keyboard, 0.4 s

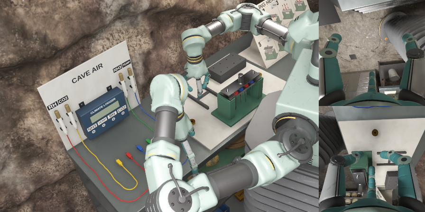R 21 964 1127, 1 100 1, -13 -1 99, 44, tips 0 -30 147, 26 15 146, -26 15 147. L -58 813 684, 0 100 0, 50 0 86, 142, tips 0 82 147, 71 -41 147, -71 -41 147. Base. Camera 1159, -10 67 73, 99 14 0

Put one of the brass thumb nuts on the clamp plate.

R> a24 f67 s8 q5 L> s1
